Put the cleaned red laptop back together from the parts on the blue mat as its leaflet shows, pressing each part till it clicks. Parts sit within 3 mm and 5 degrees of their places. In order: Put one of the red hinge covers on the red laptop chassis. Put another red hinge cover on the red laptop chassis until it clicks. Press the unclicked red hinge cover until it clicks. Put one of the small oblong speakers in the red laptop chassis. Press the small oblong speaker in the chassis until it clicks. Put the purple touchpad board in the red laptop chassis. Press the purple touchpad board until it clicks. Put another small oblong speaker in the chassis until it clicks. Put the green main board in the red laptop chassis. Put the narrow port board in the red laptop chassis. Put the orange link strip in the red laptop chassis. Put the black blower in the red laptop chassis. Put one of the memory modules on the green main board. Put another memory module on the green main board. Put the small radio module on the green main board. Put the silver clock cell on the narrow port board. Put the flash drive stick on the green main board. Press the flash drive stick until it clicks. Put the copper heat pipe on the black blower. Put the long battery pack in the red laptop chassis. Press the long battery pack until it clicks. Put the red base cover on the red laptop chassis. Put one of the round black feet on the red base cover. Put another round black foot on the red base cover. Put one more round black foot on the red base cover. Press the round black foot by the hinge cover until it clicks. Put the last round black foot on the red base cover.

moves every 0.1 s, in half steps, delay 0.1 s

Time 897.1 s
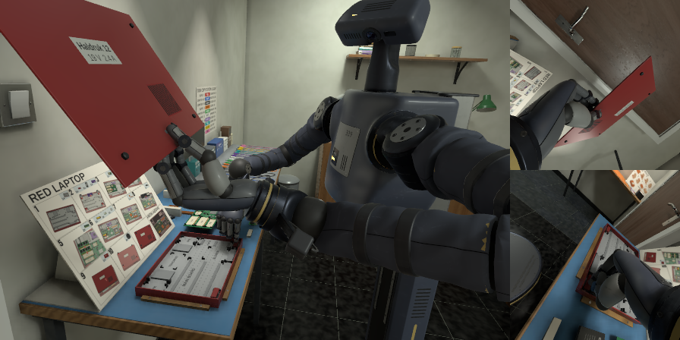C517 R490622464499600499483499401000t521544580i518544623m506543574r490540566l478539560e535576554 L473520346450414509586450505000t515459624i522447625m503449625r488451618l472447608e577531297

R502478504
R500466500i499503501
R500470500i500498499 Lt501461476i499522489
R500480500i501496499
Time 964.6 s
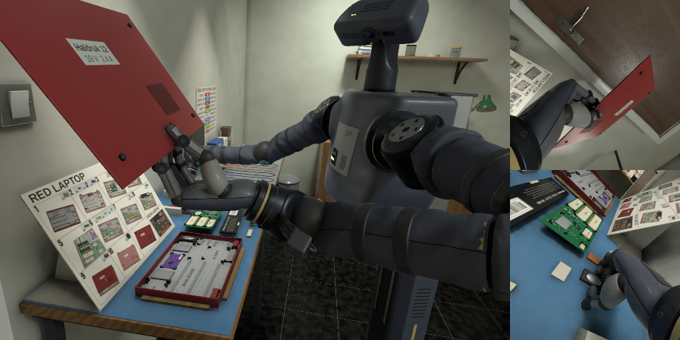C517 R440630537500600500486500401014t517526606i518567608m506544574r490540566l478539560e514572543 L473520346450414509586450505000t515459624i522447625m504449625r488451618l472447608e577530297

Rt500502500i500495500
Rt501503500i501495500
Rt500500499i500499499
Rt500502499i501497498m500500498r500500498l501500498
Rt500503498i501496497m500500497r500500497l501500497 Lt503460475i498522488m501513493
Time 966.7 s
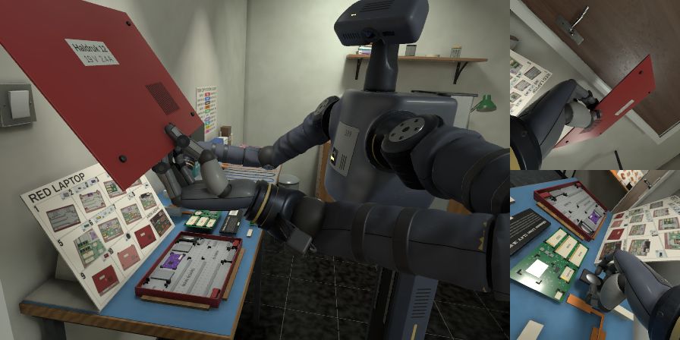C517 R440617508499600496485496401011t517528607i518564608m506545563r490542556l478541551e518579541 L473520346450414509586450505000t515459624i521447625m506449625r488451618l472447608e577530297

R499490396494500501500
R499492396494500501500 Lm499511494r500503498
R499494399494500501500
R499496399493500502500
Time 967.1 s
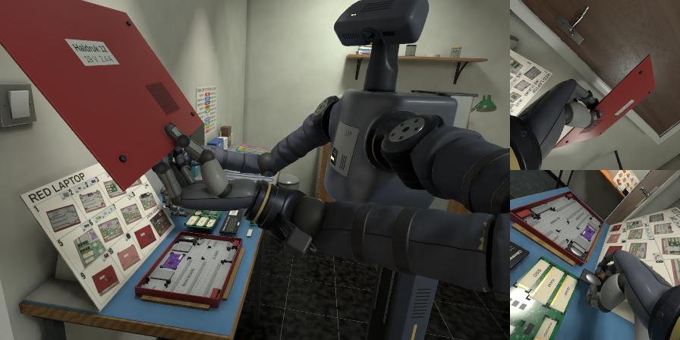C517 R441615488499600493485493401011t517528607i518564608m506545563r490542556l478541551e516582535 L473520346450414509586450505000t515459624i521447625m506449625r488451618l472447608e577530297

R501496397493500502500
R501498397494502501500
R498500398494502501500
R498500398494500501500
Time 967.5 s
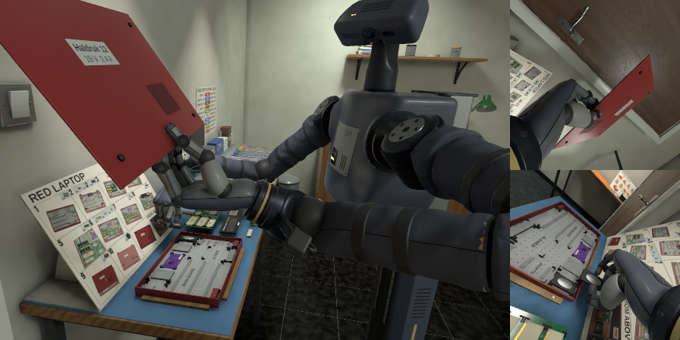C517 R442615463498599488484488402011t517528607i518564608m506545563r490542556l478541551e512587522 L473520346450414509586450505000t515459624i521447625m506449625r488452618l472447608e577530297

R501502397494500501500
R501504397495500504500
R499504399495500504500
R499506399494502501500
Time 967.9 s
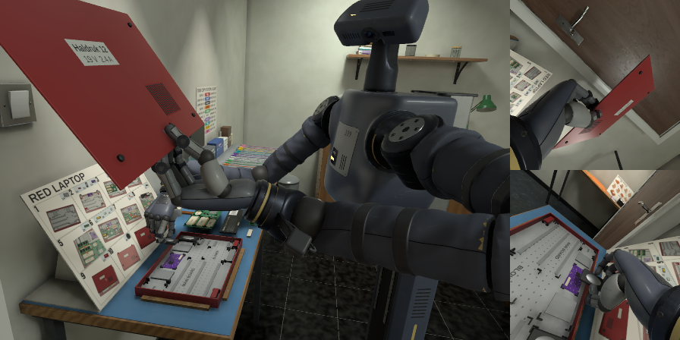C517 R442616439497599484485484402011t517528607i518564608m506545563r490542556l478541551e509589509 L473520346450414509586450505000t515459624i521447625m506449625r488452618l472447608e577530297

R500512402494502501500 Lm499512494r501502499
R500516407496500502500e482494458
R500518424496500502500e481490468 Lt503461476m501513493
R498520443 Lm504515491
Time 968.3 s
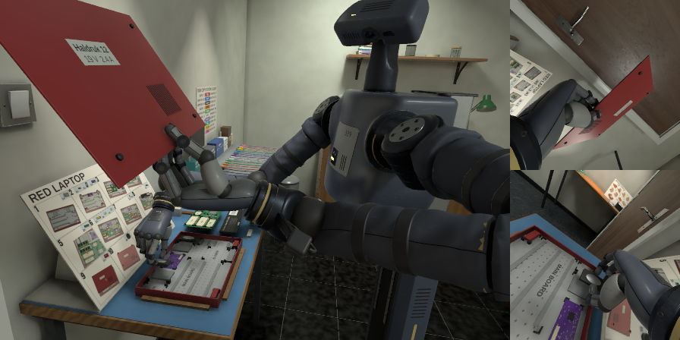C517 R443618418497598481484481403011t517528607i518564608m506545563r490542556l478541551e505589498 L473520346450414509586450505000t515459624i520447625m501450625r488452617l472447608e577531297

R500522467
R501522488 Lm500512493
R501514498499500502500
hold
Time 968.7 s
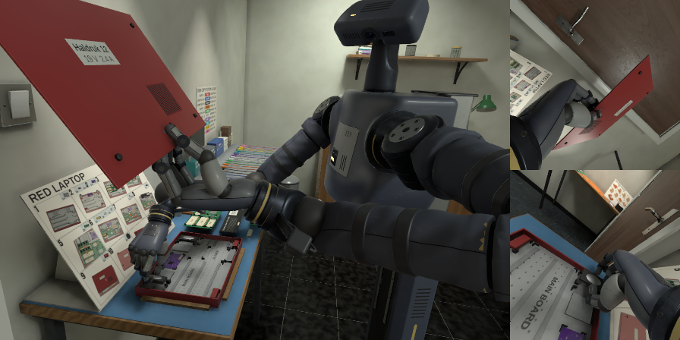C517 R443623412497598480484480403011t517528607i518564608m506545563r490542556l478541551e506589495 L473520346450414509586450505000t515459624i521447625m505449625r488452618l472447608e577530297

R500500503 Lm497510495
hold
hold
Lm499512493
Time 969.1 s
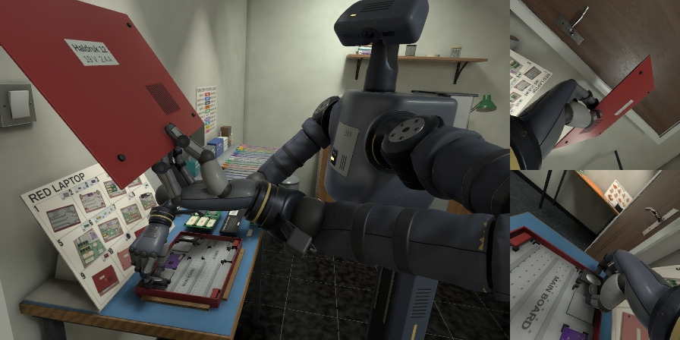C517 R443623412496598480484479403011t517528607i518564608m506545563r490542556l478541551e506589495 L473520346450414509586450505000t515459624i521447625m505449625r488452618l472447608e577530297

hold
Lm501513492
Lm504514492
R498502499498500499500
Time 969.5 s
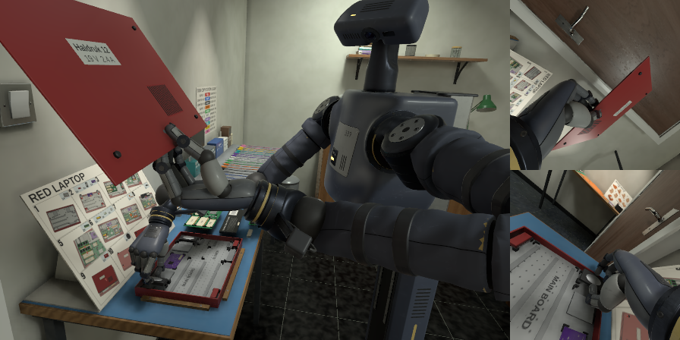C517 R443623412496598480484479403011t517528607i518564608m506545563r490542556l478541551e506589495 L473520346450414509586450505000t515459624i520447625m505449625r488452617l472447608e577530297

R497506500494500498500 Lm499511494r500501499
R497508500494500498500 Lm501512493
R497510500496500499500 Lm503513492
R498508499
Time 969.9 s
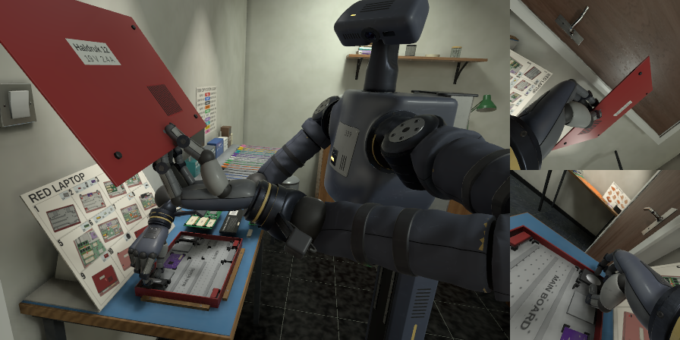C517 R442625412498597477484477404011t517528607i518564608m506545563r490542556l478541551e506590495 L473520346450414509586450505000t515459624i520447625m502450625r488452617l472447608e577530297

R500508500 Lm501513493r500501500
hold
hold
hold
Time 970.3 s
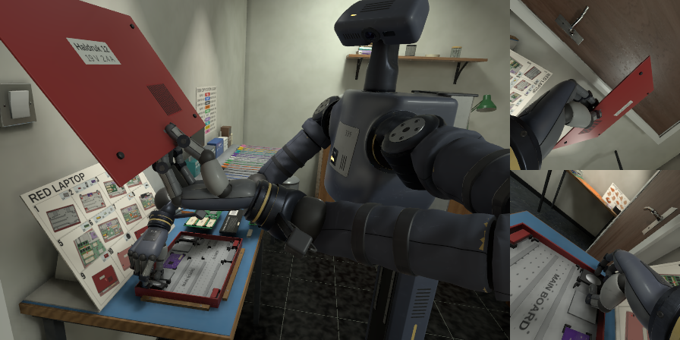C517 R442626412497597476484476404011t518528607i518564609m506545563r490542556l478541551e507590494 L473520346450414509586450505000t515459624i520447625m504449625r488451618l472447608e577530297

hold
hold
Rt500503499i501496498
Rt501500500i500499500
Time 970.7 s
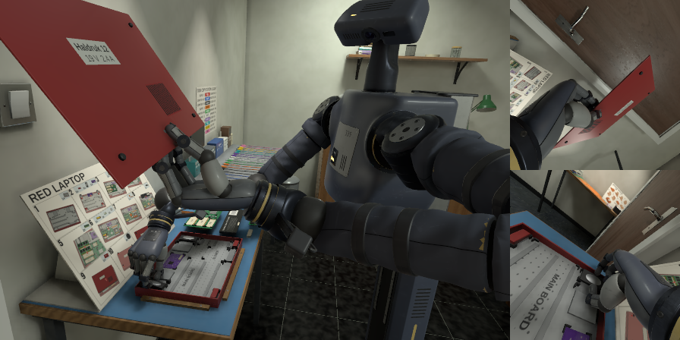C517 R442626412498597476484476404011t518528607i518564609m506545563r490542556l478541551e507590494 L473520346450414509586450505000t515459624i521447625m504449625r488451618l472447608e577530297

Rt500498500i500501500
R500502500t499496501i499503500
Rt499496500i499504500
Rt500499500i500503500
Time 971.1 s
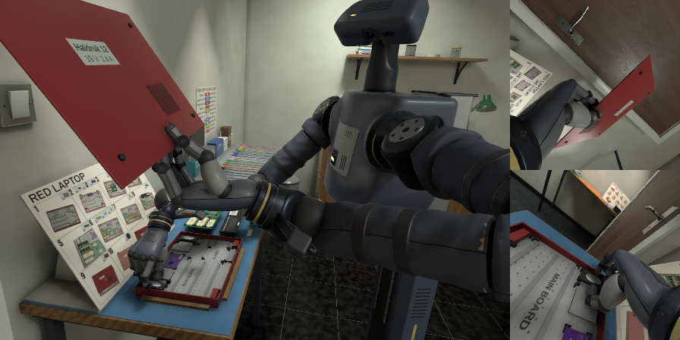C517 R442626411498597476484476404016t517525607i517567609m506545563r490542556l478541551e507590494 L473520346450414509586450505000t515459624i521447625m504449625r488451618l472447608e577530297

hold
hold
R500496500
R500488500t500499500
R500486500m500499502r500499502l500499501
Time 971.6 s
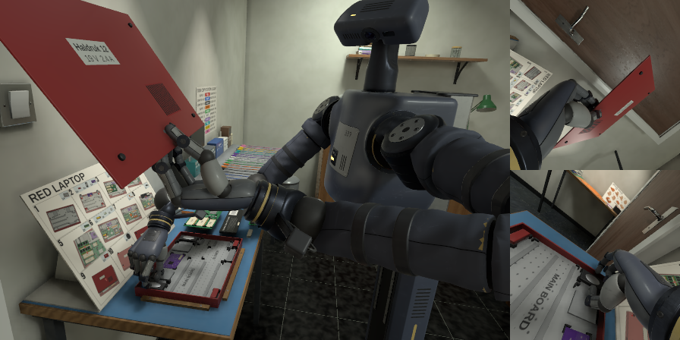C517 R442625411498597476484476404016t517525607i517569609m506545563r490542556l478541551e506590494 L473520346450414509586450505000t515459624i521447625m504449625r488451618l472447608e577530297

Rt500500499i500500499m500499506r500499504l500499503
Rl501498506
Rt500501500m500500506r500499506
Rm500500506l500500502
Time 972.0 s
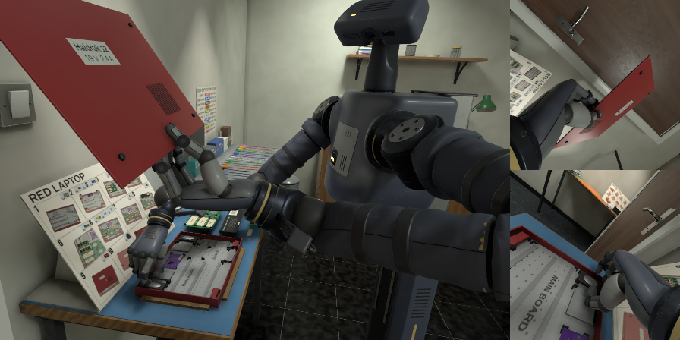C517 R442624411498597476484476404016t517525606i518569608m506544569r490541561l479539556e506590494 L473520346450414509586450505000t515459624i521447625m504449625r488451618l472447608e577530297

R502500501500504500500t500505500i500495500m500500505r500499505l500500504
R502500501501510498500
R500500500501516498500i500495500
R500498500501518498500t500502500i501495500
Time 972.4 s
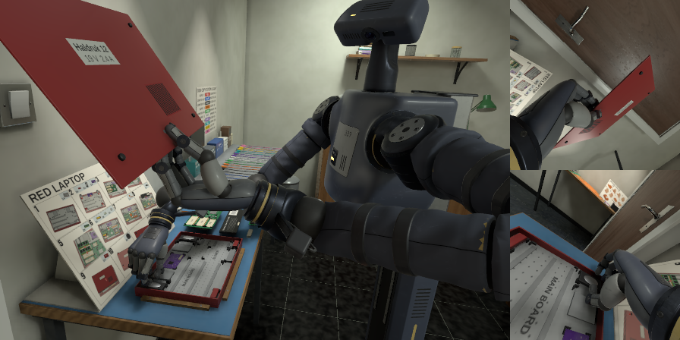C517 R442624411497597477477477406009t518529606i518564608m506544574r490540566l478539560e507591495 L473520346450414509586450505000t515459624i521447625m504449625r488451618l472447608e577530297

R500498500501518498500i501495500
R500500500503518500500t500502500i501495500
R501500498503518500500t500503500i500495500
R500498500501518498500t500504500i500495500
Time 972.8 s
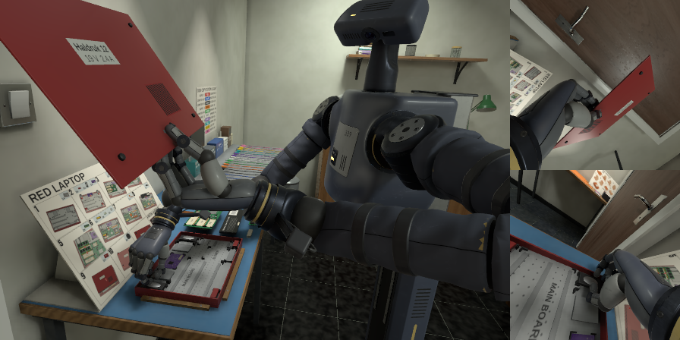C517 R442624412494598479464479409004t517532606i519558608m506544574r490540566l478539560e510593496 L473520346450414509586450505000t515459624i521447625m504449625r488451618l472447608e577530297

R501498498501518498500t500504500i500495500
R500500500503518500500t500504500i501495500e508506503
R500500500503518500500t500503500e500500510
R500500500503518500500t500503500i500497499e500498510
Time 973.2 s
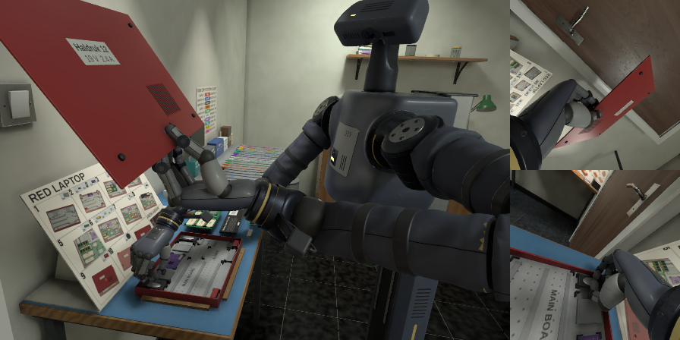C517 R442624412493598482451480415000t517536607i519552608m506544574r490540566l478539560e511594497 L473520346450414509586450505000t515459624i521447625m504449625r488451618l472447608e577531297

R500498497501518498500t500503500
R501500498501518498500t500504500
R500500500503518500500t500505500
R500500500503518500500t500502499i500497499
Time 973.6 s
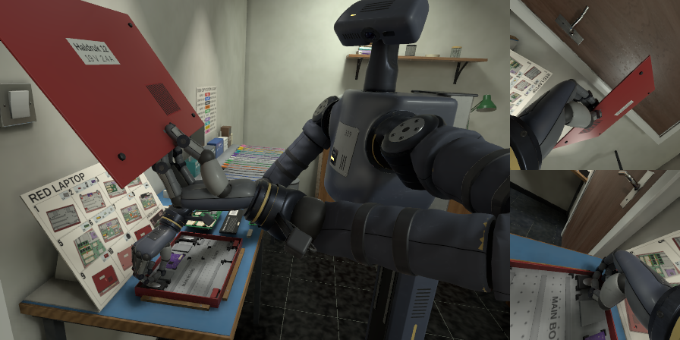C517 R442624411491598484441482421000t517539607i519552608m506544574r490540566l478539560e512595496 L473520346450414509586450505000t515459624i521447625m504449625r488451618l472447608e577530297

R500498500503518500500t501502498i501497498m500500498r500501498l501500498e505504494
R500498500501518498500m500500497r500500497l501500497e496498502
R498500499501518498500t500502498m500500497e496498502
R498500499503518500500m500500497r500500497l500500498
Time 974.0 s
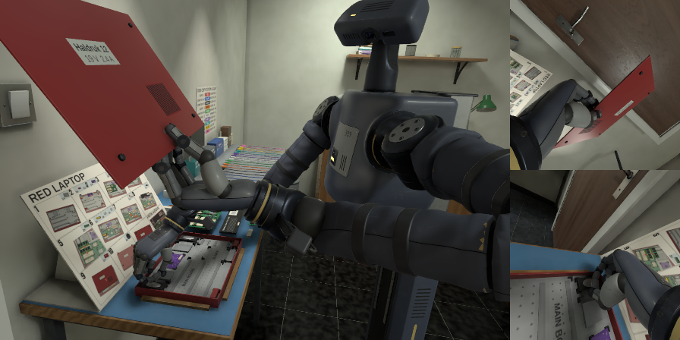C517 R441624411490599487429484431000t518540606i520551607m507544571r491540563l479539557e513595495 L473520346450414509586450505000t515459624i521447625m504449625r488451618l472447608e577531297

R501498498503518500500l500501498
R501500498503518500500m500500498r499501498
R500500500503518500500
R500500500501520498500
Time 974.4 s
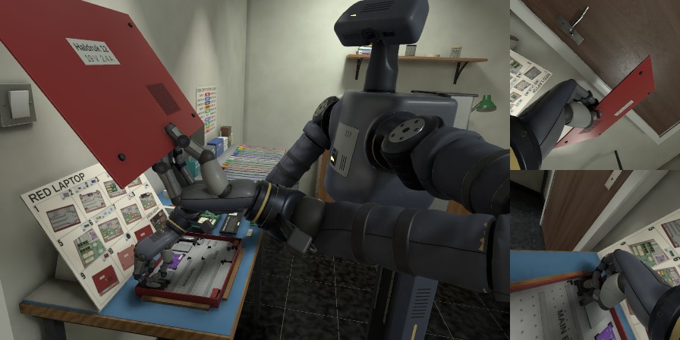C517 R441624411489599491420485442000t517540606i520551607m507544569r490541561l479540555e515597492 L473520346450414509586450505000t515459624i521447625m504449625r488451618l472447608e577531297

R501500498501516498500r500501500
R500500500503512500500i500498499
R500502500503508500500
R500510500
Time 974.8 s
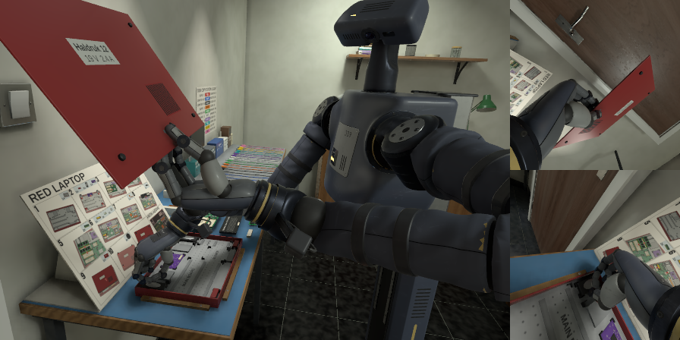C517 R441624411489599493415487450000t517540606i519551607m507544568r490541561l479540555e516598488 L473520346450414509586450505000t515459624i521447625m504449625r488451618l472447608e577531297

R500514500500500500500
R500514500
R500512500
R502512501
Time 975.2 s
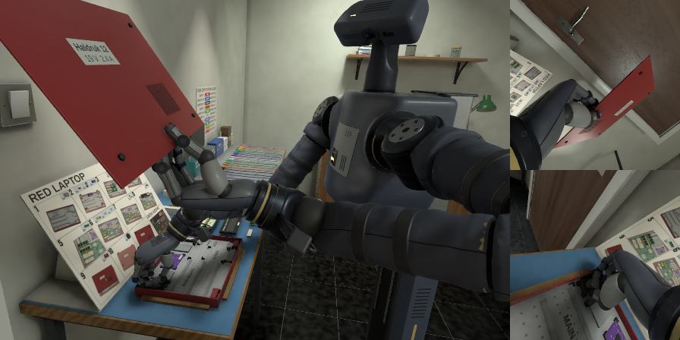C517 R441627411489599493415487450000t517540605i519551607m507544568r490541561l479540555e517598488 L473520346450414509586450505000t515459624i521447625m504449625r488451618l472447608e577531297

R502514501t502510495i502491494
R500518500t503519488i504483487m500500499r500500499l500500499
R500520500t505524483i506478482m500500497r500501498l500500498
Ri505479483r500501497
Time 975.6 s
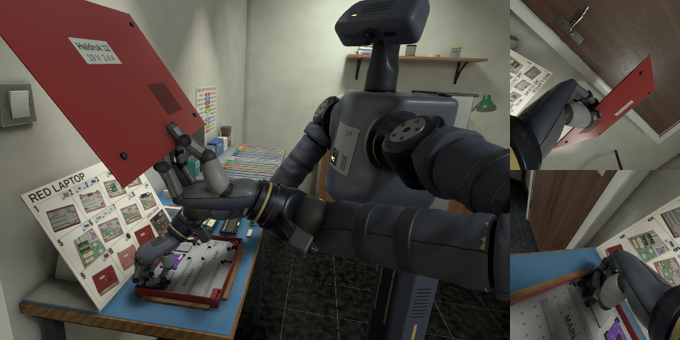C517 R441627411488599492415486450000t517541604i520550606m507544567r490541560l478540554e517598488 L473519346450414509587450505000t515459624i521447625m504449625r488451618l472447608e577531297

Rm500500497l500501498
Rm500501498r500501497l500501498
Rm500501498
R502522501l500501499
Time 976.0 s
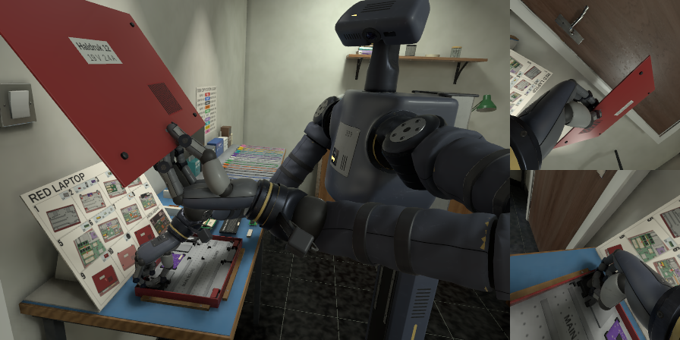C517 R441627411488599492415485450000t517541605i520550607m507545564r490543556l478541552e517598488 L473519346450414509587450505000t515459624i521447625m504449625r488451618l472447608e577531297

R502526501
R500530500m500500499
hold
hold
Ri505479482
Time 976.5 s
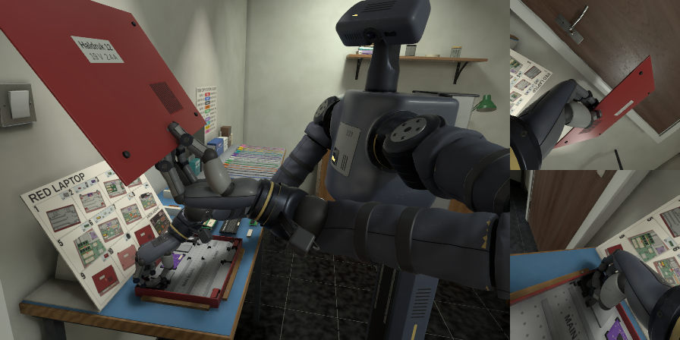C517 R441627411487599491415485450000t517541605i519550607m507545563r490543556l478542551e517599488 L474519347450414509587450505000t515459624i521447625m504449625r488451618l472447608e577531297

hold
R500518500502500497500t504520487i504483486m500500501l501499500
R500498503501500498500t501504497i501499496m500499505r500500503l501498502
R504478518497504498500t499484503i497520501m500499510r500497505l501498506e493494530
R511458548494510495500t497475503i496526501m500500507r500498505l501498507e485488562
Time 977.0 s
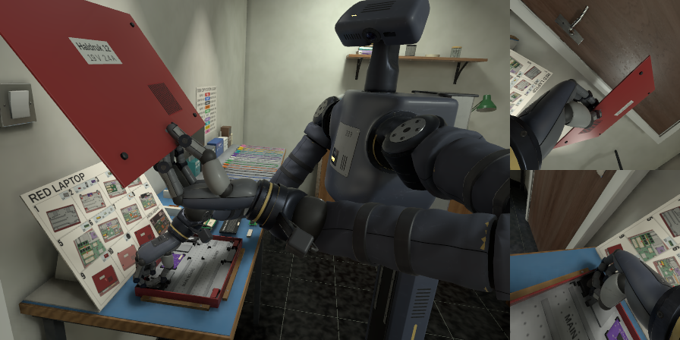C517 R441627411488599491414485451000t517541604i520552606m507544566r490543558l479541553e517598491 L473520346450414509586450505000t515459624i521447625m504449625r488451618l472447608e577531297

R518456579490514493500t498478504i497524502m499500506l500499505e498490579
R523468595489516492500t499486502i498512500r500500502e519500580
R523480601487518490500t500495499r500500502l500500502e535506577
R523486601487520490500t501498499m500500501r500500502e541506574
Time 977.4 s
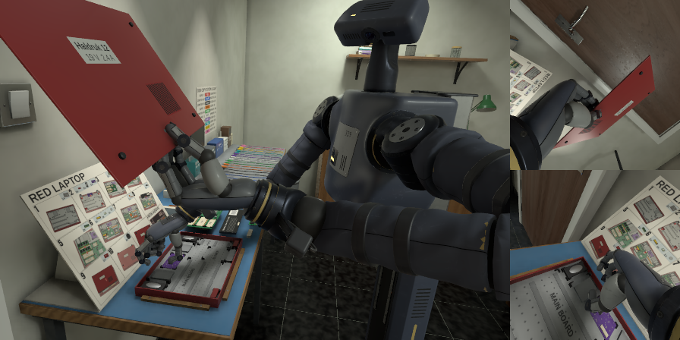C517 R445619429492599485409487462029t515517609i516578608m506544574r490541562l478539559e520598508 L473519346450414509586450505000t515459624i521447625m504449625r488451618l472447608e577531297

R522488603487520490500r500500502
R523492605487520490500r500500502
R524494607486520492500
R525496605485520493500r500500501
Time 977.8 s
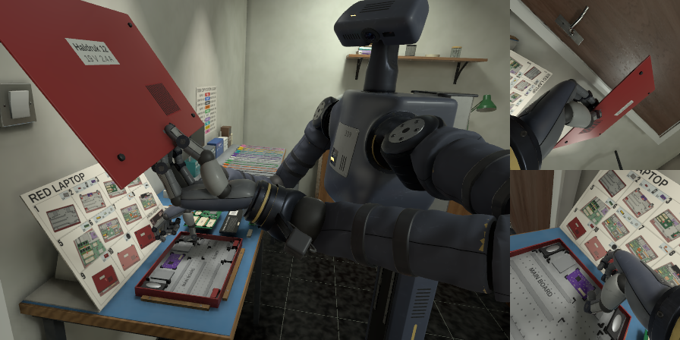C517 R449616449495597477403490476030t516516607i516578608m506544574r490540565l479539560e527598521 L473520346450414509586450505000t515459624i521447625m504449625r488451618l472447608e577531297

R525498602485520493500
R525500602485520493500
R524502604485520493500
R524504604486520495500
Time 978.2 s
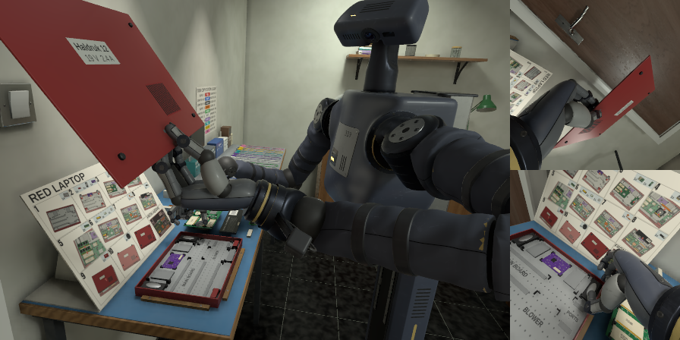C517 R453616471496594467401493492030t516516607i516578608m506544574r490540566l479539560e541595537 L473520346450414509586450505000t515459624i521447625m504449625r488451618l472447608e577531297

R525506602485520496500
R525508599485518496500
R522512587487516497500
R517514571490514500500
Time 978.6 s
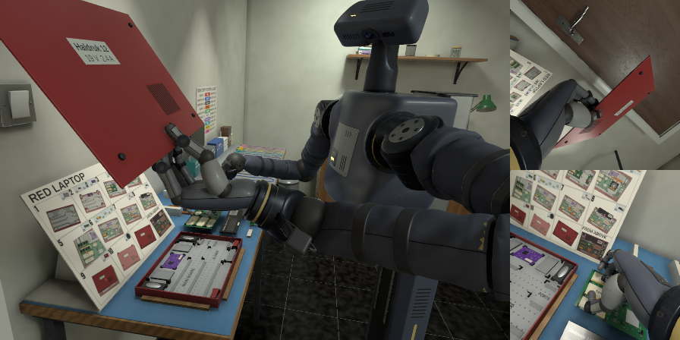C517 R458616494494590457400497508030t516516607i516578608m506544574r490540566l479539560e556588549 L473520346450414509586450505000t515459624i521447625m504449625r488451618l472447608e577531297

R512518550493510500500 Lt502461476i499522488r500501500
R506522525
R501518508
hold
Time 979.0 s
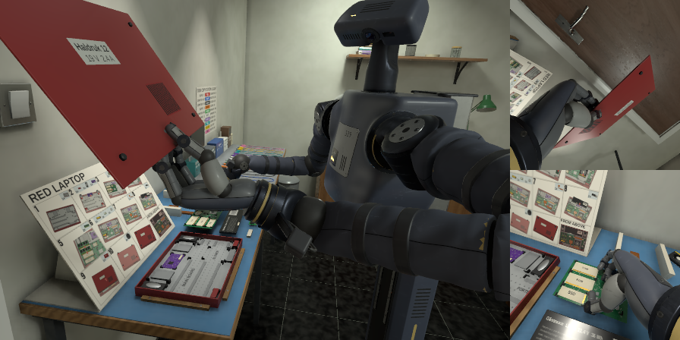C517 R460621505491587452401498515030t516516607i516578608m506544574r490540566l479539560e564585553 L473520346450414509586450505000t515459624i520447625m504449625r488451618l472447608e577531297

hold
hold
hold
hold
R500510500
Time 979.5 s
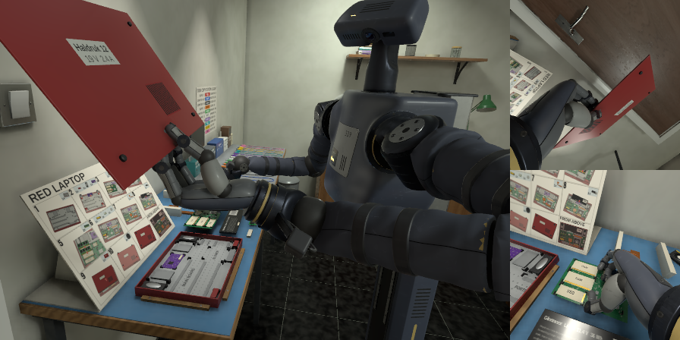C517 R460621505491587452401498515030t516516607i516578608m506544574r490540566l479539560e564585553 L473520346450414509586450505000t515459624i520447625m504449625r488451618l472447608e577531297

R498520499
R498520499
R500516500
hold
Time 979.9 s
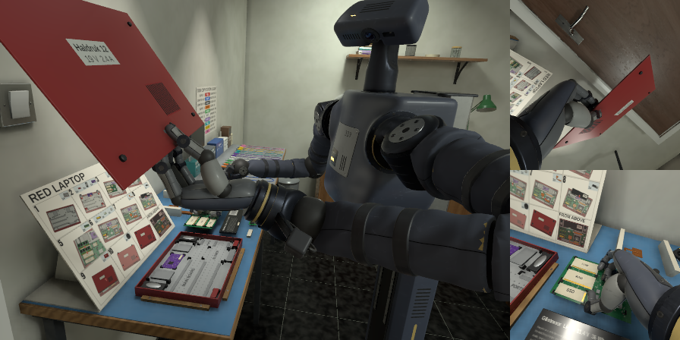C517 R460625505491587452401498515030t516516607i516578608m506544574r490540566l479539560e564587551 L473520346450414509586450505000t515459624i520447625m504449625r488451618l472447608e577531297

hold
Rt500502500i501496500
Rt500505499i500495500
Rt501506499i501495500
Rt500505500i500495500
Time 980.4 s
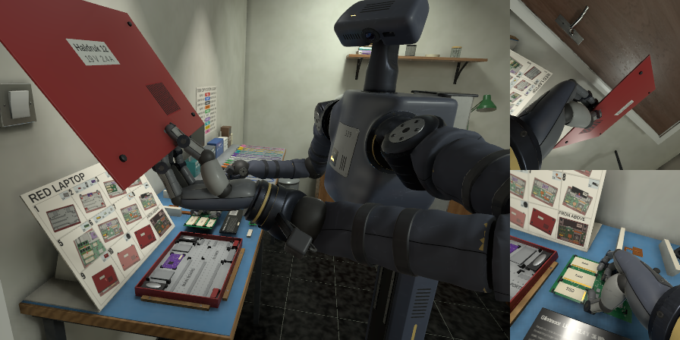C517 R460625505491587452401498515026t516518607i516575608m506544574r490540566l479539560e564587551 L473520346450414509586450505000t515459624i520447625m504449625r488451618l472447608e577531297

Rt500498500i501495500
Rt499500499i500498499l500500499
R500502500t500503499i501496498m500500498r500500498l500500498
Rt500507499i501496498m500500497r500500497l501500497
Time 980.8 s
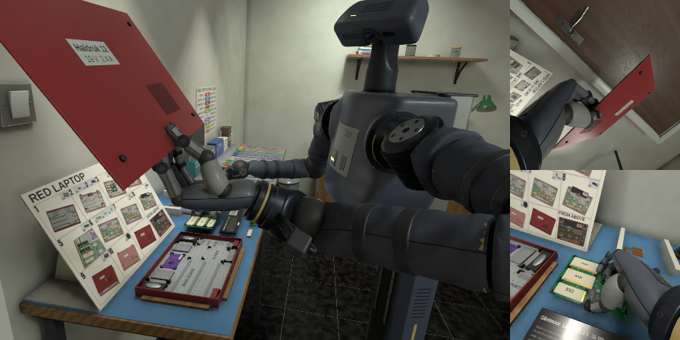C517 R460625505491587452401498515024t516519606i517572607m506544574r490540565l478539559e564587551 L473520346450414509586450505000t515459624i520447625m504449625r488451618l472447608e577531297

Rm500500497
Rm500500497r500500497l501501497
Rt500505499m500500497r500500497
Rm500500497l500500498
Rt500506498i501494498m500500497r500500497l500500498
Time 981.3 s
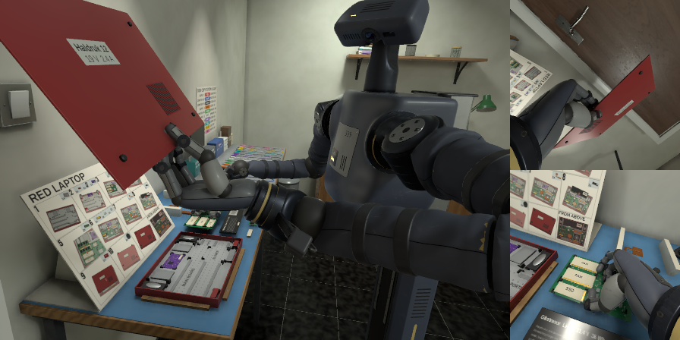C517 R460625505491587452401498515023t517520607i517573608m506544570r490540561l479540556e564587551 L473520346450414509586450505000t515459624i520447625m504449625r488451618l472447608e577531297

R500498500m500500497l500500498
R498490499m500500497r500501497l500501498
R499478494t500504499i500496499m500500497l500501498
R501474476t500502499i500497499m500501498r499501499
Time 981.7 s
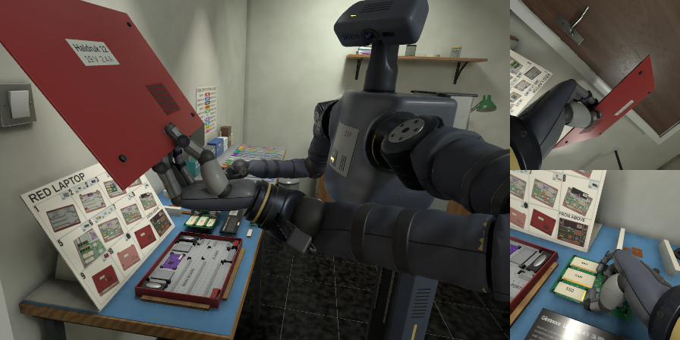C517 R460623505491587452401498515023t517520607i517573608m506544565r491541557l479541552e564586552 L473520346450414509586450505000t515459624i520447625m504449625r488451618l472447608e577531297

R504476452m500501500r499501500
R504482425t499503499i500496499m500500501r499501501l500500501
R504486405
R503490397t500504499i501495499r500501500l500501500
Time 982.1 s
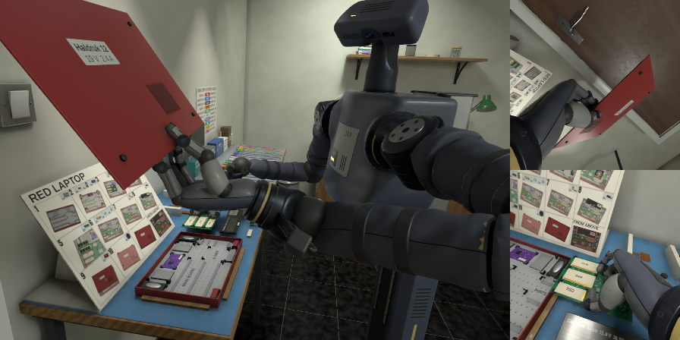C517 R461619489491588452401498515023t516520607i516573608m506544565r490542558l478541553e561593545 L473520346450414509586450505000t515459624i520447625m504449625r488451618l472447608e577531297

R505494395500502500500t501505499i501494498m500501499r500501499
R506496394m500501498r500501498l500500499
R506496394t501506498i501493497l500500499
R506498394t500507498i501492497
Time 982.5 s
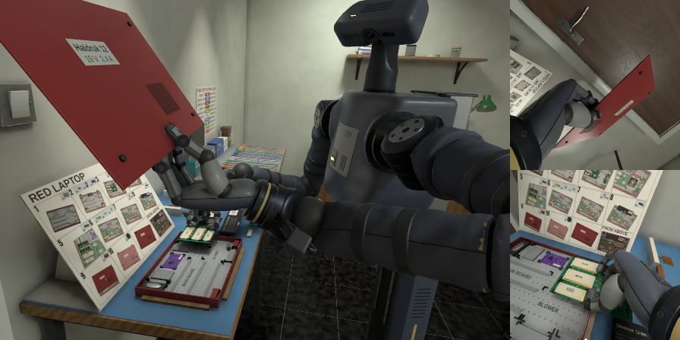C517 R463619469491588453401498516024t517520607i517573608m506545564r490543557l478542552e557601533 L473520346450414509586450505000t515459624i520447625m504449625r488451618l472447608e577531297

R506500394
R507502395
R506502396
R505504398e475510433
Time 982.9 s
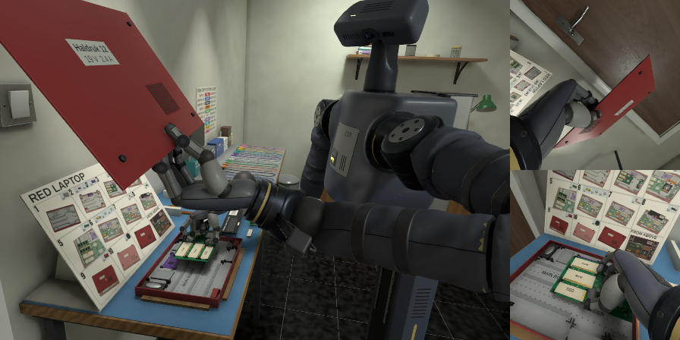C517 R465619445491588453401498516024t517520607i516573608m506545563r490543556l478542551e552608514 L473520346450414509586450505000t515459624i520447625m504449625r488451618l472447608e577531297

R504506402e458498463
R505510418e451494485
R505514438e456492494
R504518462e477494497
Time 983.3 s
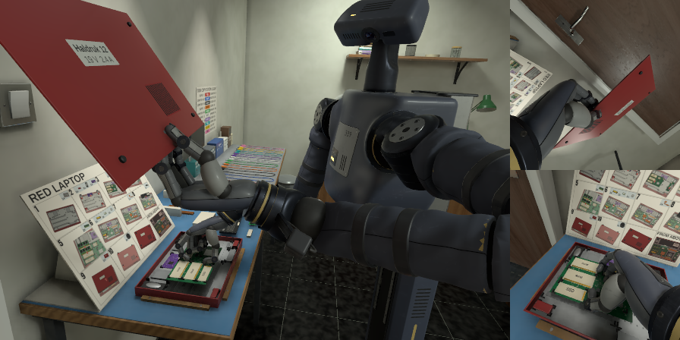C517 R466621424491588453401498516024t517520607i516573608m506545563r490543556l478542551e542608503 L473520346450414509586450505000t515459624i520447625m504449625r488451618l472447608e577531297

R502518484e496500499
R502512497e502502501
Re502500501
hold
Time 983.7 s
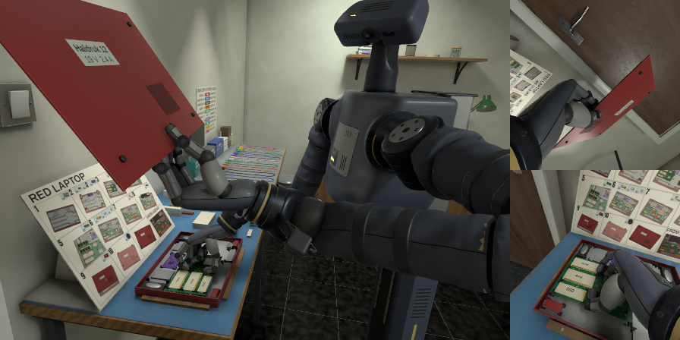C517 R467624422491588453401498516024t517520607i516573608m506545563r490543556l478542551e541608503 L473520346450414509586450505000t515459624i520447625m504449625r488451618l472447608e577531297

R499500502500502500500
hold
R502498501
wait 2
R502502501496500502500
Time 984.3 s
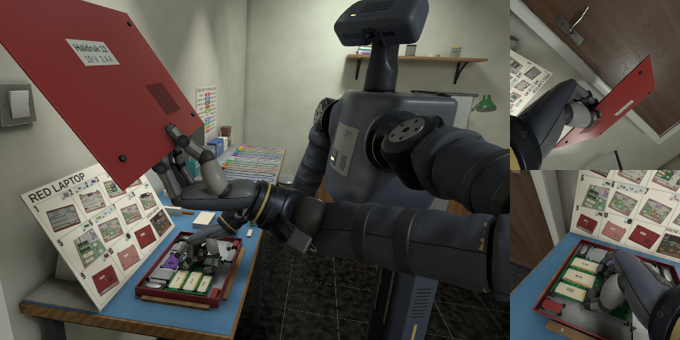C517 R467624422490588453401498517024t517520607i516573608m506545563r490543556l478542551e542608503 L473520346450414509586450505000t515459624i520447625m504449625r488451618l472447608e577530297

R503508500493500502500
R503510500493500502500
R502510501
R502512501497500500500
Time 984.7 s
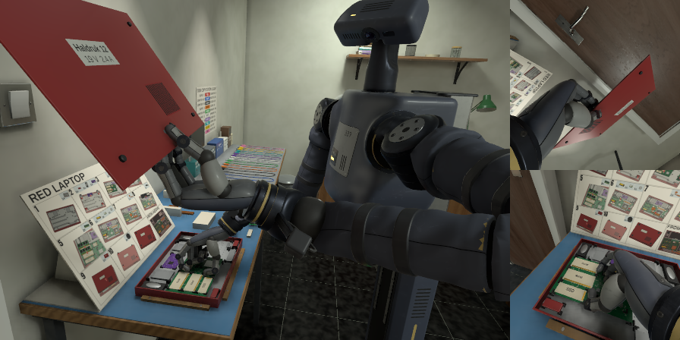C517 R467625422489586449401498517024t517520607i516573608m506545563r490543556l478542551e544609504 L473520346450414509586450505000t515459624i520447625m504449625r488451618l472447608e577530297

R500512500
R500510500
R502510501
R502516501
